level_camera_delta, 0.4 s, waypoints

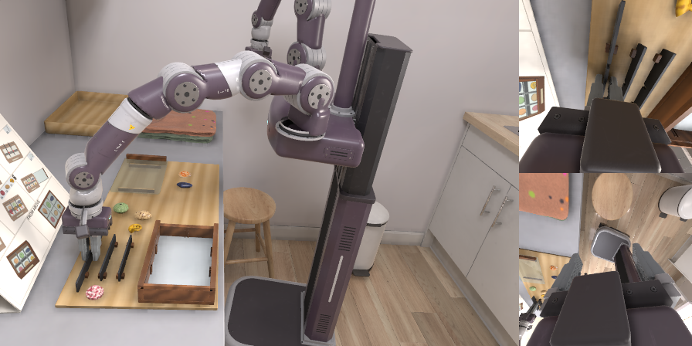R 32 412 1525, 0 100 0, 88 0 48, 94. L -326 656 727, -1 100 1, 100 1 9, 14. Base. Camera 1488, 6 47 88, 99 -12 0

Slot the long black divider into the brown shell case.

R499501500 L500499500500501499489
